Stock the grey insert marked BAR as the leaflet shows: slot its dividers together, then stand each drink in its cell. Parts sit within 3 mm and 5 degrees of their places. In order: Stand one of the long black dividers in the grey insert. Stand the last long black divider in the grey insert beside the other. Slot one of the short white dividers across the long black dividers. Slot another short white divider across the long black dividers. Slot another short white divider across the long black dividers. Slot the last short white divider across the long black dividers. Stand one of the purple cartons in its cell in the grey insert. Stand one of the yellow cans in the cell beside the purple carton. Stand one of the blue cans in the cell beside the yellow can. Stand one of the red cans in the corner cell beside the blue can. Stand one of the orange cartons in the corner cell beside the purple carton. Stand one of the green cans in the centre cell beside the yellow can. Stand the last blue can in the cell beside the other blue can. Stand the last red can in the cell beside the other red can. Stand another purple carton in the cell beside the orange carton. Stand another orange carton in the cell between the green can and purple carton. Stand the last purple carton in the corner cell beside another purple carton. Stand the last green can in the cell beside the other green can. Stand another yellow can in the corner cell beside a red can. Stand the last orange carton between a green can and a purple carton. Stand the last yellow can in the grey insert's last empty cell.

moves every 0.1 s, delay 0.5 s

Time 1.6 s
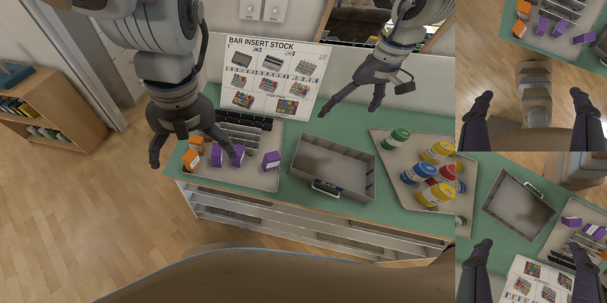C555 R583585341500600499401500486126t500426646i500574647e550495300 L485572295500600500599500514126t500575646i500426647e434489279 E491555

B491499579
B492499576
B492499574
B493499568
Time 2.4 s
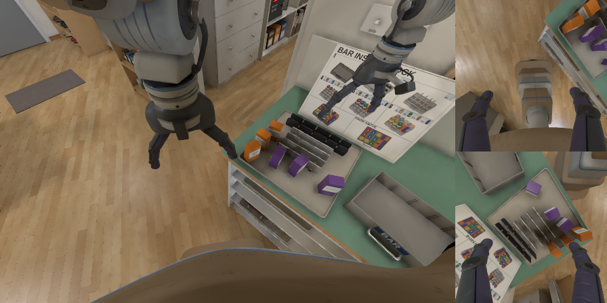C555 R583585341500600499401500486126t500426646i500574647e551495300 L485572295500600500599500514126t500575646i500426647e434489278 E491555

B496500540
B497499531
B497499524
B498500516
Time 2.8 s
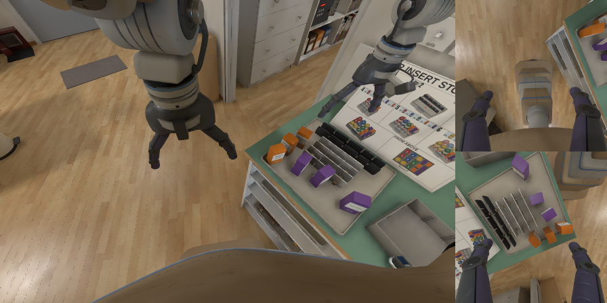C555 R583585341500600499401500486126t500426646i500574647e551495300 L485572295500600500599500514126t500575646i500426647e434489279 E491555

B499500509
hold
hold
hold
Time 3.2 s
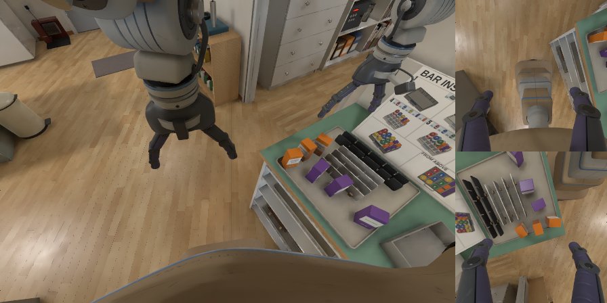C555 R583585341500600499401500486126t500426646i500574647e551495300 L485572295500600500599500514126t500575646i500426647e434489278 E491555

E492499
E468494
E435488
E404483
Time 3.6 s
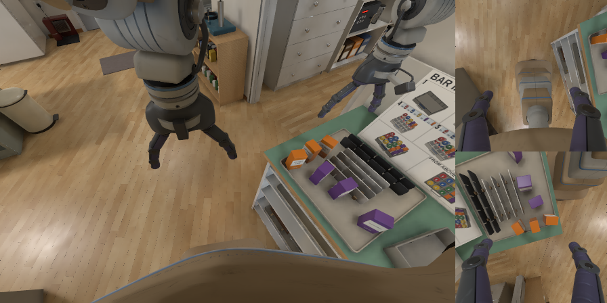C555 R583585341500600499401500486126t500426646i500574647e551495300 L485572295500600500599500514126t500575646i500426647e434489279 E491555

E384480
E381479
E399482
E433488
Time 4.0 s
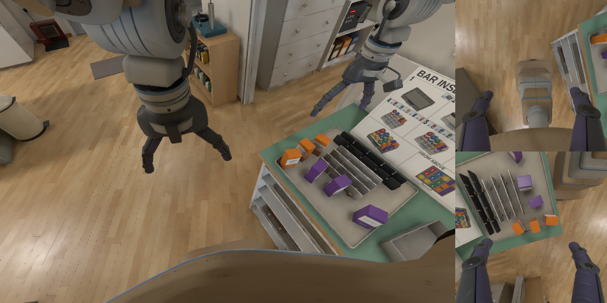C554 R571586349500600499403500475126t500426646i500574647e543496305 L478573293500600500597500525126t500575646i500426647e429490270 E485554

hold
hold
hold
hold
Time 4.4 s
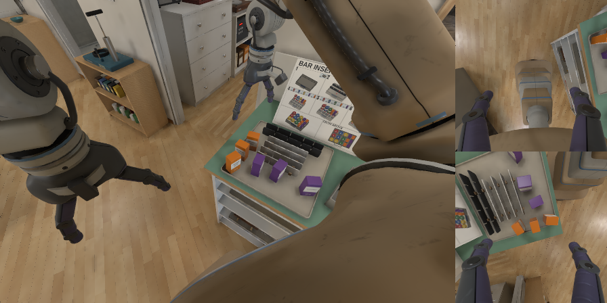C549 R507587367500600499426500433126t500426646i500574647e503497314 L451574274500600500574500568126t500575646i500426647e419492231 E457549

hold
hold
hold
hold
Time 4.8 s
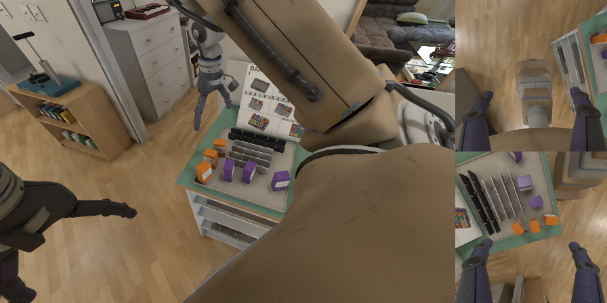C548 R490588367500600499435500424126t500426646i500574647e493498314 L446575267500600500565500576126t500575646i500426647e419492221 E450548

R503500499500499500500
R506502501500498499500
R510505503501497498500
R514507504501496497500
R517509504501494497500
R521510505501493496500e494516508
R526512507501492495500e493519509
R530513508501490494500e494520510
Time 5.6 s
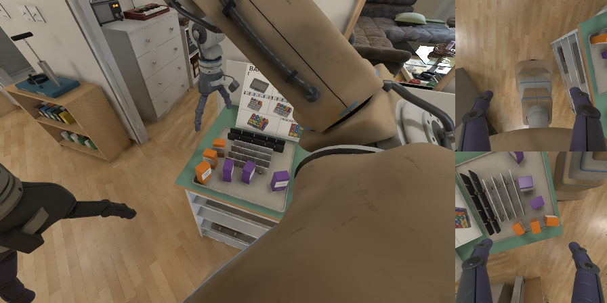C548 R492589367501600499436500423126t500426646i500574647e492499315 L446575267500600500565500576126t500575646i500426647e419492221 E450548

R534513509501488493500e494522510
R537512509501487491500e495523510
R542511509501486490500e494528510
R544509509501484489500e494530509
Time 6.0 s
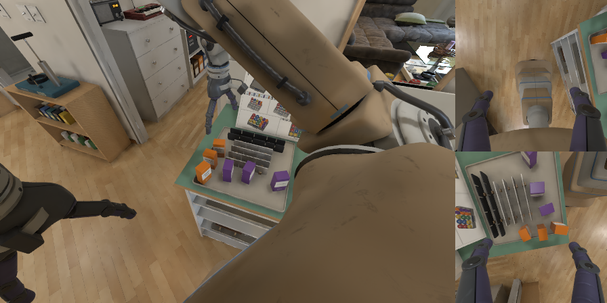C548 R500594370506600501444504417126t500426646i500574647e490505318 L446575267500600500565500576126t500575646i500426647e419492221 E450548

R547506509501481487500e495532508
R550503510500479485500e496535508
R550499510499478484500e498539508
R551495510498476482500e498541507
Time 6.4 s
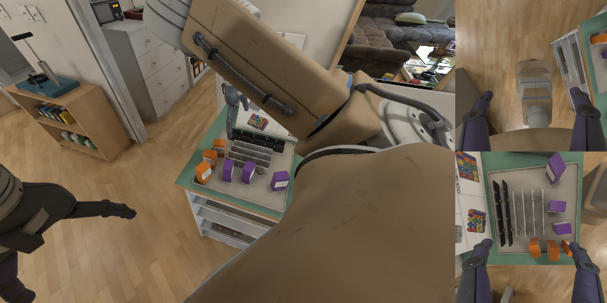C548 R516600375517598504461510408126t500426646i500574647e488515322 L446575267500600500565500576126t500575646i500426647e419492221 E450548

R549489510496473479500e500542504
R547483511494471477500e502544501
R542478512492469474500e505546501
R537474512490467471500e507548498
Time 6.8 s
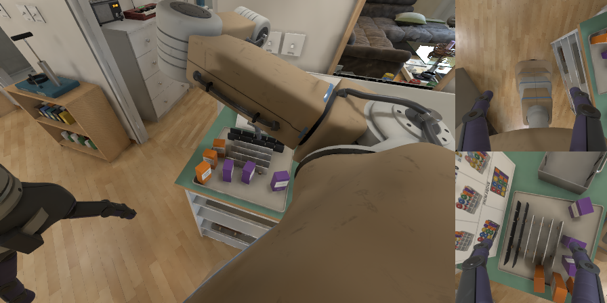C548 R537603380534593511492514401126t500426646i500574647e487530326 L446575267500600500565500576126t500575646i500426647e419492221 E450548

R529470514488466469500e509549494
R520468515485464467500e513550492
R509466516482462463500e516551489
R497467516480462460500e519551485
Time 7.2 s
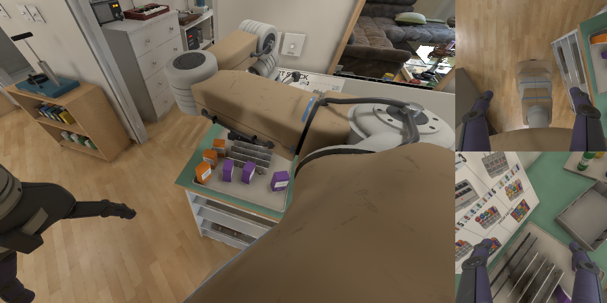C548 R559597385555581522535502406126t500426646i500574647e488548328 L446575267500600500565500576126t500575646i500426647e419492221 E450548

R484472515478462457500e523550482
R471478515475460453500e527549479
R458486512473459450500e531547476
R450494509474460447500e537544474
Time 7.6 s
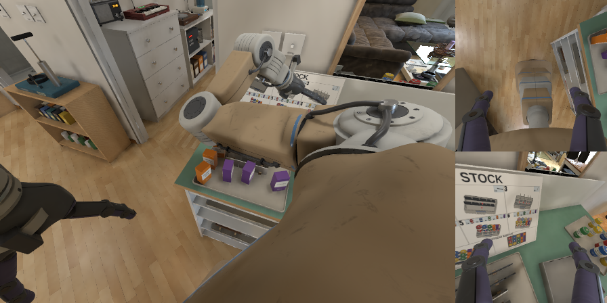C548 R570584393571557542569459440126t500426646i500574647e493569324 L446575267500600500565500576126t500575646i500426647e419492221 E450548

R446496511480459443500e545542472
R444491514489458441500e554539473
R441490513496457442500e562532477
R436497504499458446500e564524481
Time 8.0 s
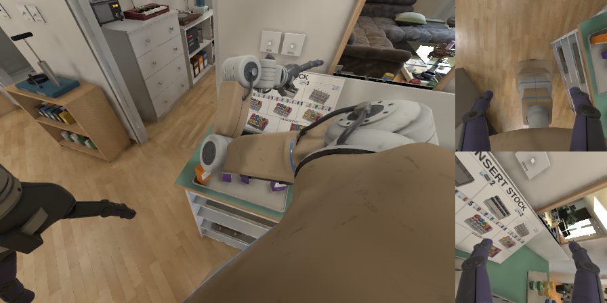C548 R561572401567530568540408501126t500426646i500574647e504589316 L446575267500600500565500576126t500575646i500426647e419492221 E450548

R433504494501461450500e560515487
R431502488505463452500e553506497
R431492485511466457500e544499510
R432485482516468462500e535494521
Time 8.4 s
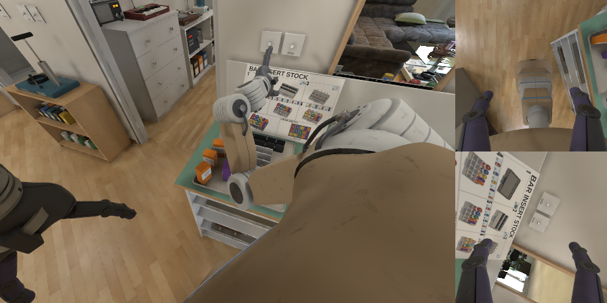C548 R536569408532507595448418523126t500425646i500574647e525605305 L446575267500600500565500576126t500575646i500426647e419492221 E450548

R436487478518469465500e530490526
R441495472518470467500e528486529
R447502465518468470500e529482533
R450505456516463475500
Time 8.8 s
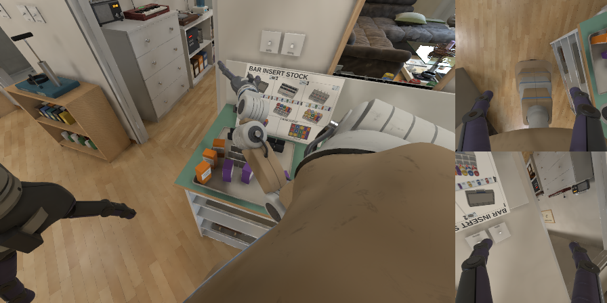C548 R505570406479500598405478479126t500425646i500574647e545609302 L446575267500600500565500576126t500575646i500426647e419492221 E450548

R457509446511459482500
R471517440501458486500e536458543
R489530438491459483500e534451542
R510541440484463477500e531447538
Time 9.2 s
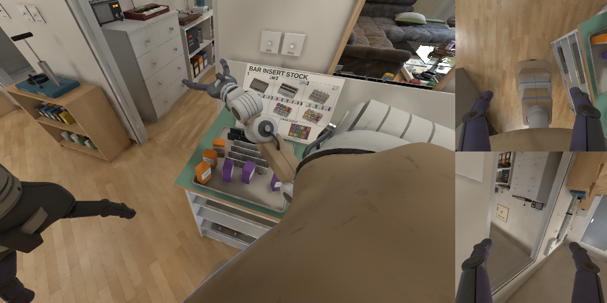C548 R476568395438500579426535442126t500425646i500574647e556604313 L446575267500600500565500576126t500575646i500426647e419492221 E450548

R532545446478470472500e526446532
R551544454474477468500e521444527
R567539461471483463500
R577527468471491460500
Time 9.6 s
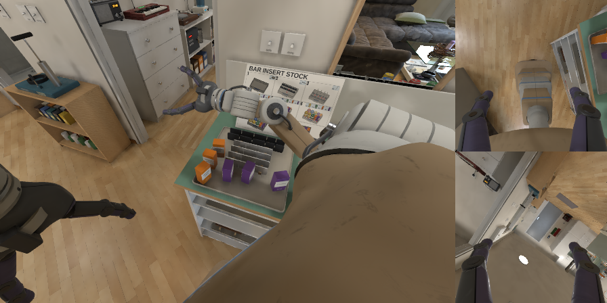C548 R459576371407515533480555419126t500425646i500574647e571589329 L446575267500600500565500576126t500575646i500426647e418492221 E450548

R581514476472499459500
R578503486476506461500e508446508
R571497499481512465500e507445505
R558497513489516471500e503450502
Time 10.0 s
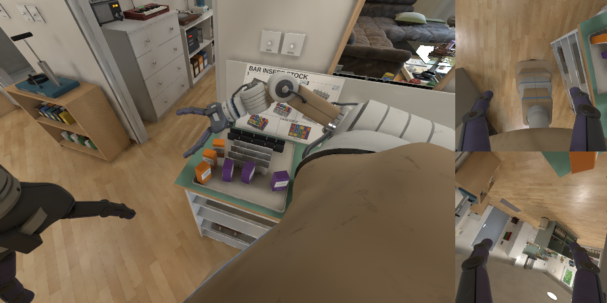C548 R475598347419556484533521408126t500425646i500574647e582566339 L446575267500600500565500576126t500575646i500426647e418492220 E450548

R544499527498517479500e500456499
R537500537504516483500e498458499
R532501540508514486500e491463500
R529499541510512487500e489465500
